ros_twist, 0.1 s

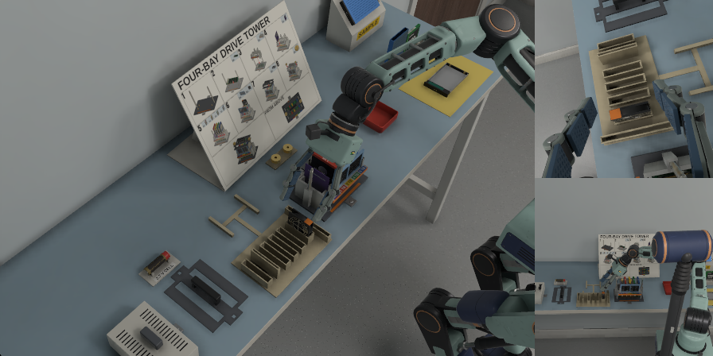R 426 469 125, -7 58 -81, 99 12 0, 76. Base. Camera -116 1136 1212, 45 -46 -76, -68 -73 4

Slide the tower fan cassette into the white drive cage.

twist: {linear: {x: 0.000, y: 0.000, z: -0.089}, angular: {x: 0.00, y: 0.00, z: 0.00}}
gripper: {position: 0.076}
cmd_vel: {linear: {x: 0.000, y: 0.000}, angular: {z: 0.00}}
